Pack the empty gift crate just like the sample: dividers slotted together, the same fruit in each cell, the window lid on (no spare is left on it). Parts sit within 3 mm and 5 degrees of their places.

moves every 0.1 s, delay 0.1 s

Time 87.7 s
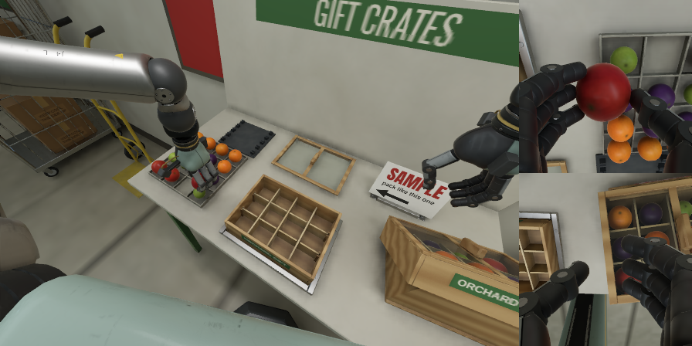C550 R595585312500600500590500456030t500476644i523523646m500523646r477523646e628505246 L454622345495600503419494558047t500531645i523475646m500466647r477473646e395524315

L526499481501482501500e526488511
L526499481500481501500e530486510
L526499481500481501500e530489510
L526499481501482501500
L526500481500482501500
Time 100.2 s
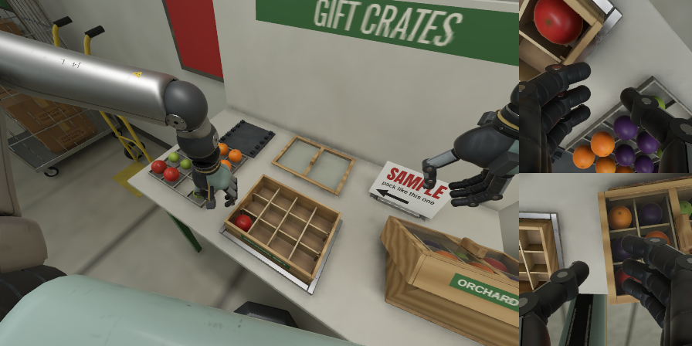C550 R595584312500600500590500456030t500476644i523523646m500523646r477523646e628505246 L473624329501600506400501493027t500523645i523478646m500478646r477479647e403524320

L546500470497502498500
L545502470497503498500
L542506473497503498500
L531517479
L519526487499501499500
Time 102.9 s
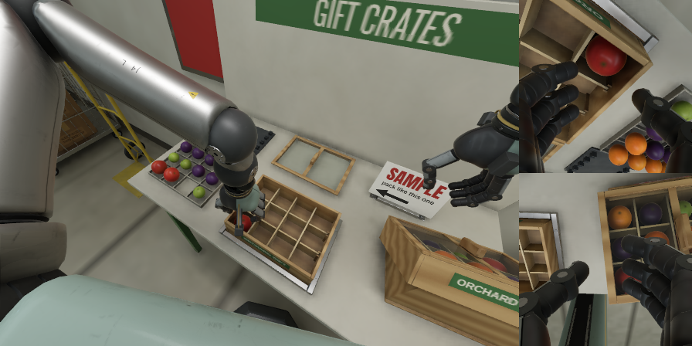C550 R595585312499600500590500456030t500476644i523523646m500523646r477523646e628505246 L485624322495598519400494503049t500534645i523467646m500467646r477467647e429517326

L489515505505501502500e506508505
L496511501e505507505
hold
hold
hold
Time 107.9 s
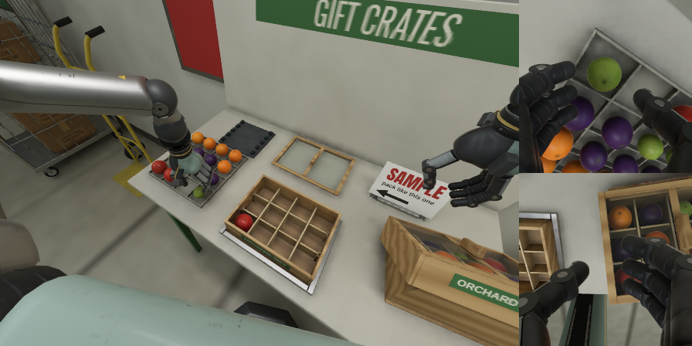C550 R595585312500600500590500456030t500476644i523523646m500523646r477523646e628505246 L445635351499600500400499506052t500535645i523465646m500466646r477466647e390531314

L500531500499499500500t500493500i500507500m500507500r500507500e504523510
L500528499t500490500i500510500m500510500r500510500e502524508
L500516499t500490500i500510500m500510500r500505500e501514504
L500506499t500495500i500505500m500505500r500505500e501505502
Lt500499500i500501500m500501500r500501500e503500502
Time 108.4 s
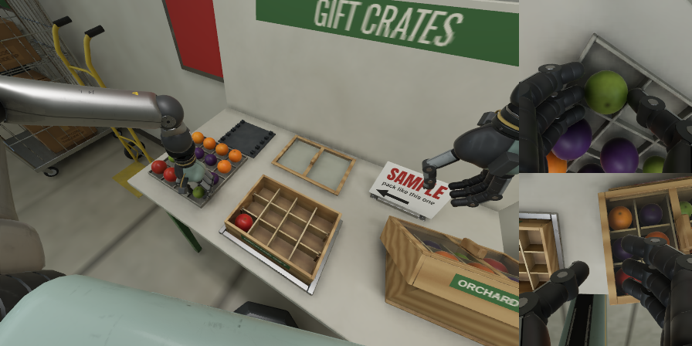C550 R595585312500600500590500456030t500476644i523523646m500523646r477523646e628505246 L446645351499600499400499505038t500528645i523474646m500473647r477474647e391539317

Lt500496499m500504499r500502500
Lt500492497i500502499m500506498r500503499
L499499499t500489497i500504499m500508498r500505499
L499496499
L500488499i500503499m500510498r500503499
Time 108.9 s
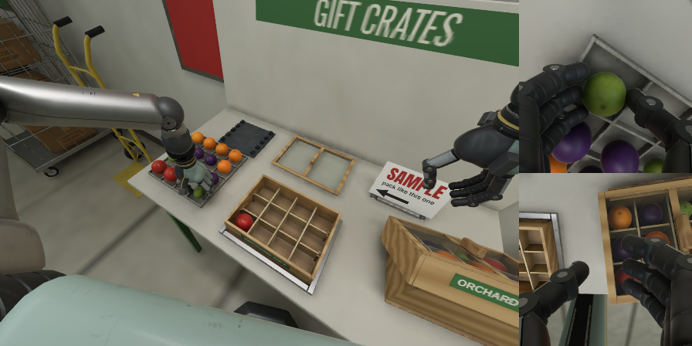C550 R595585312499600500590500456030t500476644i523523646m500523646r477523646e628505246 L445646351499600499400499505038t500526644i523477646m500471647r477478646e391539317

L501478499t500491498i500502500m500512498
L501466498i500502500r500503500
L503459496m500513497r500502500e500477493
L514461489e506476497
L526469480500500500500e511481502
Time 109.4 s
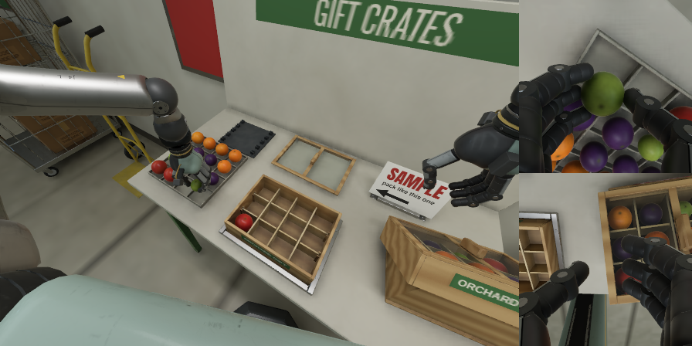C550 R595585312500600500590500456030t500476644i523523646m500523646r477523646e628505246 L446632350500600500400500505037t500525644i523481645m500471647r477480646e390532314

L536483474e517488509
L540494471e523492514
L542500469499499499500e527494516
L542500469
L541499469500499499500
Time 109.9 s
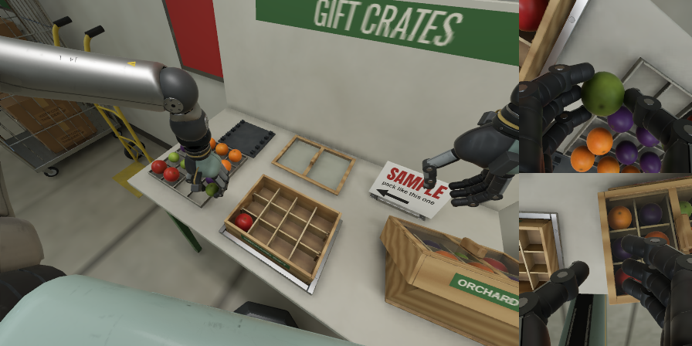C550 R595584312500600500590500456030t500476644i523523646m500523646r477523646e628505246 L465624337500600500400500505037t500525645i523481645m500471647r477480646e399525318

L541499469
L541499469500500498500e538495514
L541500469e541496513
L539504470499499499500e544499512
L535509473499499499500
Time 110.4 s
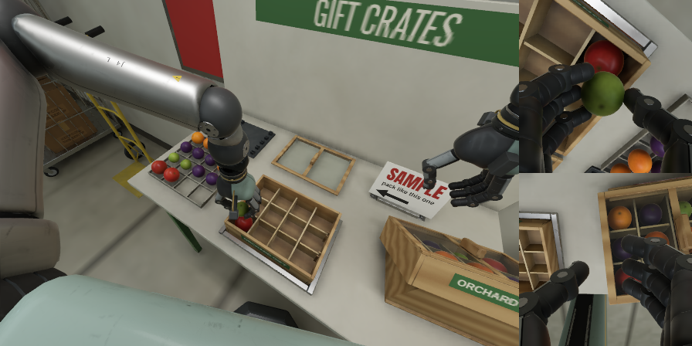C550 R595585312500600500590500456030t500476644i523523646m500523646r477523646e628505246 L488624321501600500400501504037t500525645i523481645m500471647r477480646e420522327

L525518481
L514525489
L505525495
L500519498
L498511499
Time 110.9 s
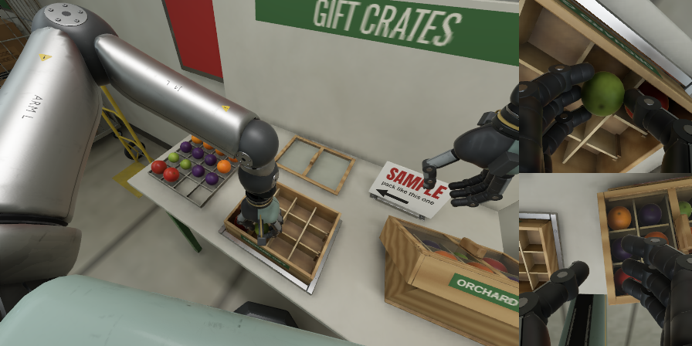C550 R595585312499600500590500456030t500476644i523523646m500523646r477523646e627505246 L500634312502600499400502503037t500525645i523481645m500471647r477480646e436529332

hold
hold
hold
hold
hold
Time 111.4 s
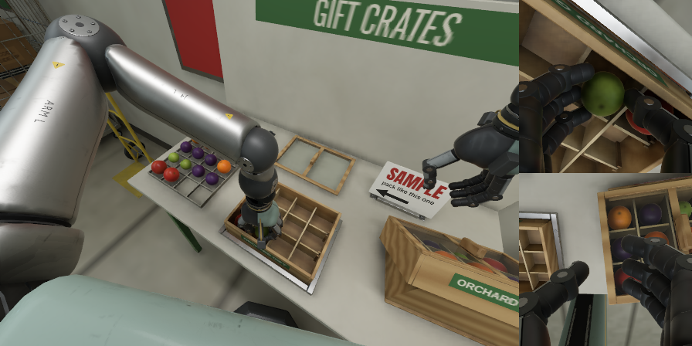C550 R595585312499600500590500456030t500476644i523523646m500523646r477523646e627505246 L500637312502600500400502503037t500525645i523481645m500471647r477480646e437531333

Lt500491498i500501500m500514497r500502499
hold
hold
L498502498t500495499m500507499r500501500
L498504498500500499500t500499500i500499500m500499500r500499500
L498503498t500501500
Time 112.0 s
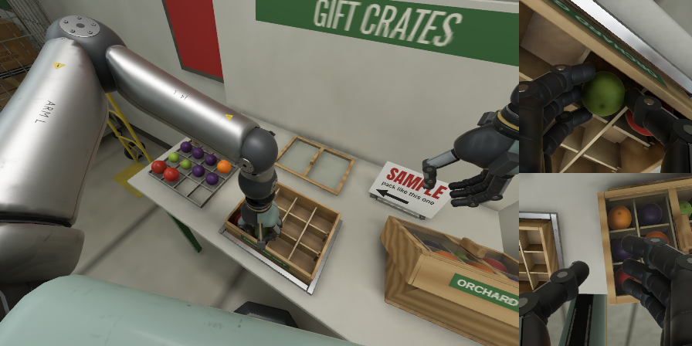C550 R595585312499600500590500456030t500476644i523523646m500523646r477523646e627505246 L500638312502600500400502503037t500526645i523482645m500471647r477481646e437531333

L498499499i500498500m500499500r500499500
L499494499t500501500i500498500r500499500
L499490499t500501499i500498500m500499499r500498500
L500484499t500505499i500494500m500495499r500494500
L500479500t500508500i500488501m500493500r500488501e497484495
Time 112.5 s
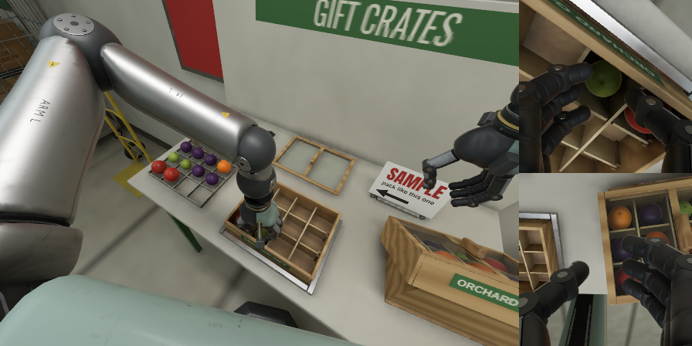C550 R595585312499600500590500456030t500476644i523523646m500523646r477523646e627505246 L499635312503600499400503503041t500527645i523479645m500469647r477479646e436531332

L492479510t500511500i500485501m500491500r500486501
L482482522500500501500m500494500
L474490531i500493500m500498499r500494500
L468497536500501501500m500501500r500497500
L466499538m500502500
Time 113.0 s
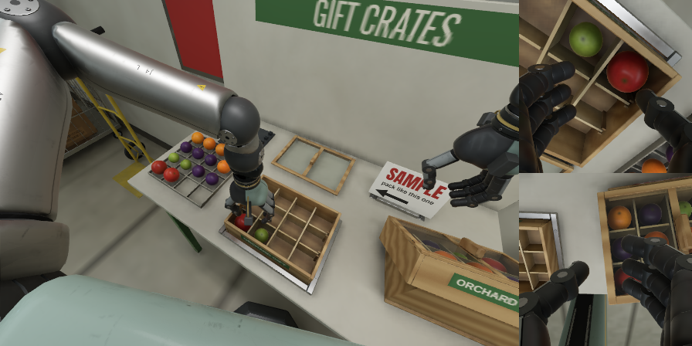C550 R595585312499600500590501456030t500476644i523523646m500523646r477523646e627505246 L492627323502600499400502503060t500538645i523464646m500461647r477464647e425525329

L467499537m500502500e471501491
L467500537e476499490
L468499537501501501500e480501492
L468499537e483504494
L467499538e485503494
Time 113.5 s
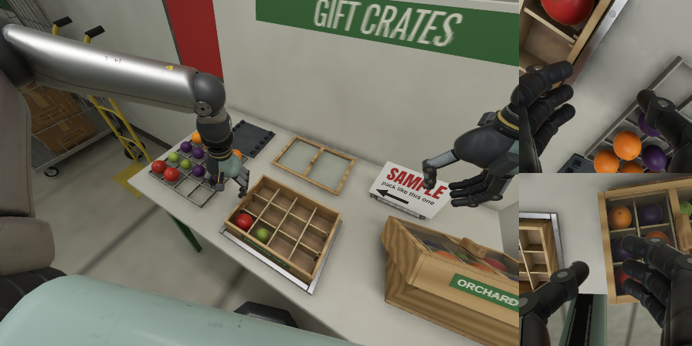C550 R595585312499600500590500456030t500476644i523523646m500523646r477523646e628505246 L474627343501600499400501505059t500539645i523463646m500462647r477463647e410526324

L467500537501500501500
L468500536
L472506532500501501500
L476512527
L485516516501500501500
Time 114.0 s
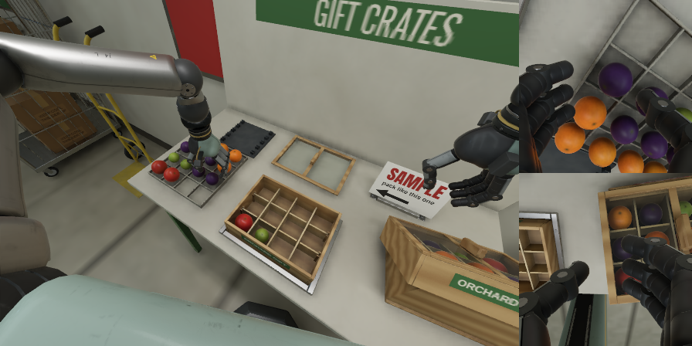C550 R595585312500600500590500456030t500476644i523523646m500523646r477523646e628505246 L457629363500600499400500506059t500539645i523463646m500462647r477463647e403528322

L494516506
L499510500
hold
L500499499
hold
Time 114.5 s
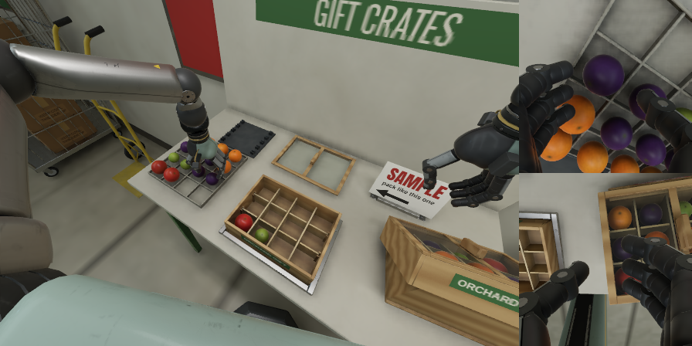C550 R595585312499600500590500456030t500476644i523523646m500523646r477523646e628505246 L454635366499600500400499506059t500539645i523463646m500462647r477463647e403532323

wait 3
L501499498
hold
L500499499
hold
hold
L499513499t500497500i500503500m500503500r500504500
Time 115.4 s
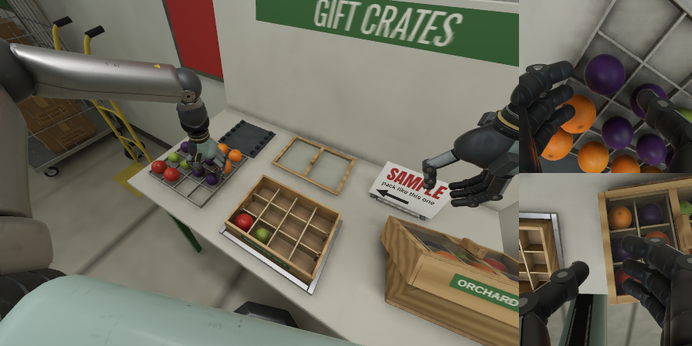C550 R595585312499600500590500456030t500476644i523523646m500523646r477523646e628505246 L455635366499600500400499506059t500539645i523463646m500462647r477463647e404531323

L499526498499501500500t500493500i500507500m500507500r500507500e503520507
L499524498t500490500i500510500m500510500r500510500e502520506
L499514499500500500500t500490500i500510500m500510500r500505500
L500505499t500495500i500505500m500501500r500505500
Lt500499500i500499500m500501500r500501500
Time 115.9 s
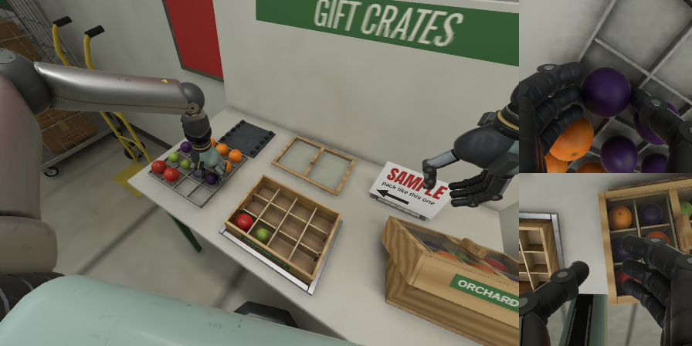C550 R595585312500600500590500456030t500476644i523523646m500523646r477523646e628505246 L455644366499600499400499506044t500531645i523473646m500470647r477471647e404538325

Lt500496499i500499500m500504499r500502499
L499501499t500492498i500502499m500507499r500504499
L499500499t500490498i500504499m500508499r500505499
L499496499
L499487499t500491498i500504499m500510498r500503499
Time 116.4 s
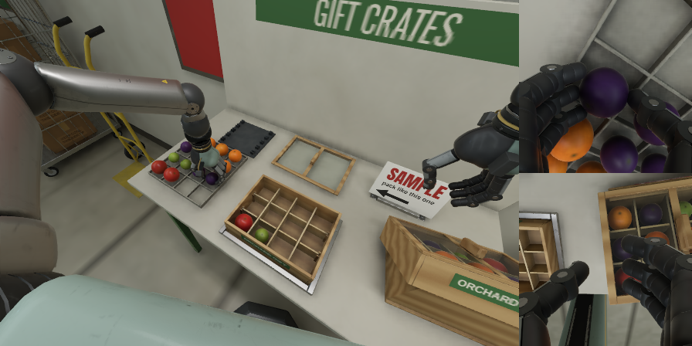C550 R595585312499600500590500456030t500476644i523523646m500523646r477523646e628505246 L454644366499600499400499506042t500529644i523475646m500469647r477476646e404538325

L500476499t500491498i500503500m500512498r500503499
L502462497r500504499
L505454492i500502500m500512498r500503500e501474493
L516461481e504474494
L528475469500499500500e509483499
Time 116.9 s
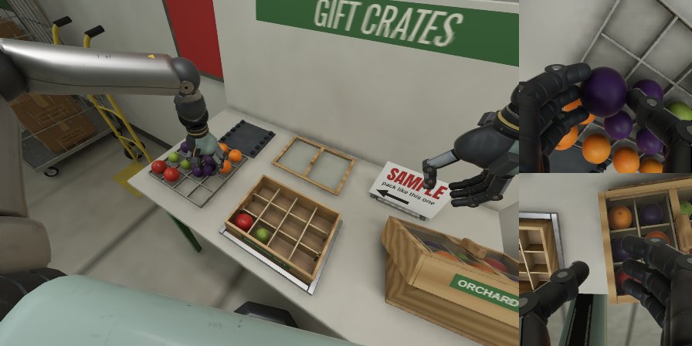C550 R595585312500600500590500456030t500476644i523523646m500523646r477523646e628505246 L456627364500600500400500506041t500528644i523479645m500469647r477478646e402530322

L535488462e513492504
L538496459500499500500t500490498i500501500m500513497e517496507
L538500458499499500500e521498509
L538499458499499499500e524496509
L538499458
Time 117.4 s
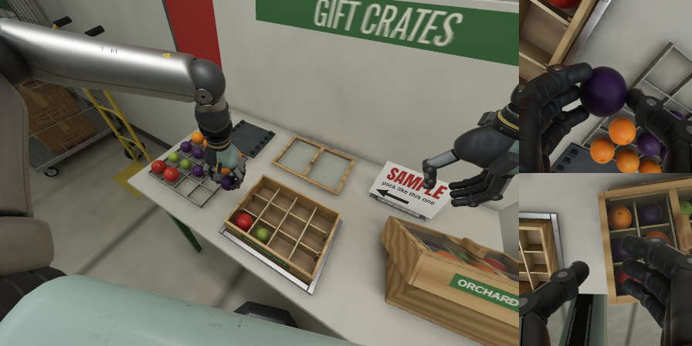C550 R595585312499600500590500456030t500476644i523523646m500523646r477523646e628505246 L476622343499600499400499504040t500527644i523480645m500469647r477478646e409525323

L538499459500499499500
L538499459500498499500
L537499459
L537500458499499499500e541498507
L537500459e544498505
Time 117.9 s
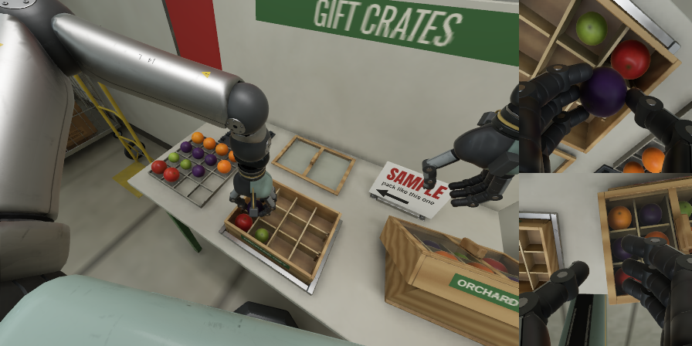C550 R595585312500600500590500456030t500476644i523523646m500523646r477523646e628505246 L497622321500600500400500502040t500527645i523480645m500469647r477478646e427523329

L536504460e547502504
L532509464500499499500e545507502
L522519475e534514503
L511528487e522520505
L503528495e512520505
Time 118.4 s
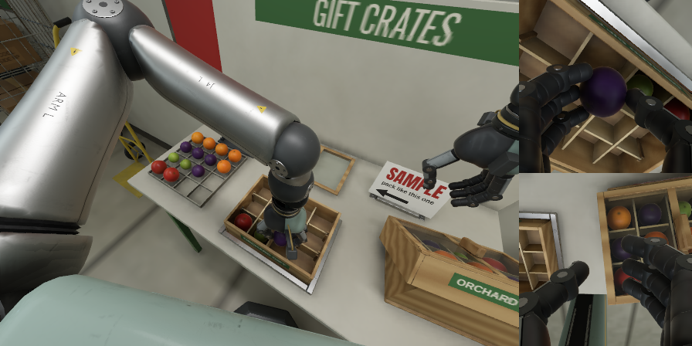C550 R595585312499600500590501456030t500476644i523523646m500523646r477523646e627505247 L513629304501600500400501501040t500527645i523480645m500469647r477478646e451526331

L499522498t500492498
L498511499
hold
hold
hold
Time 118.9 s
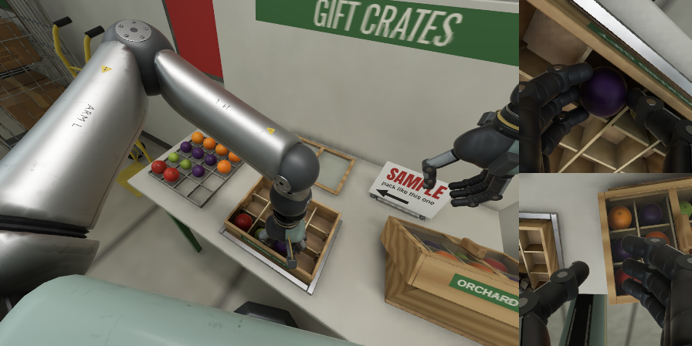C550 R595585312499600500590500456030t500476644i523523646m500523646r477523646e627505246 L514637303501600500400501501040t500527645i523480645m500469647r477478646e455532332

hold
hold
hold
L498499500
hold
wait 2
